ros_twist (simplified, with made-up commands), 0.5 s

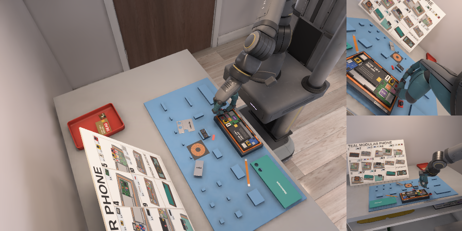R 367 166 877, 0 12 -99, 100 0 0, 4, tips 15 26 90, 15 49 91, 6 37 53. Base. Camera 684 509 1490, -23 -54 -81, -89 45 -4

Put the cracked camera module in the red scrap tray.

twist: {linear: {x: 0.058, y: -0.010, z: 0.005}, angular: {x: 0.01, y: -0.01, z: 0.00}}
gripper: {position: 0.000}
thumb: {thumb_x: 0.000, thumb_y: 0.000, thumb_z: 0.000}
index: {index_x: 0.000, index_y: 0.000, index_z: 0.000}
middle: {middle_x: 0.000, middle_y: 0.000, middle_z: 0.000}
cmd_vel: {linear: {x: 0.000, y: 0.000}, angular: {z: 0.000}}
